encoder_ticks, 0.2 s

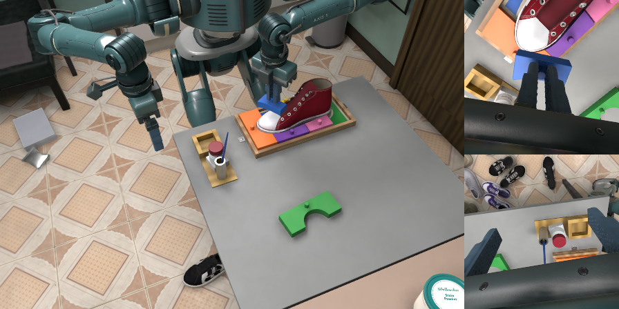R joints 119 62 -102 95 -75 102 -61, 449 -351 981, 0 0 -100, -100 -7 0, 110. L joints 105 15 -96 102 103 -86 25, 386 -8 892, 0 1 -100, 87 49 1, 11. Torso joints 270. Base. Camera 1120 -373 1647, -60 19 -77, 37 93 -6
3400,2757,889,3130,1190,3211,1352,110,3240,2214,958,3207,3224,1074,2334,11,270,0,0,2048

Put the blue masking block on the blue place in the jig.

3400,2757,889,3131,1190,3211,1352,110,3263,2223,951,3260,3243,1089,2578,0,271,0,0,2048
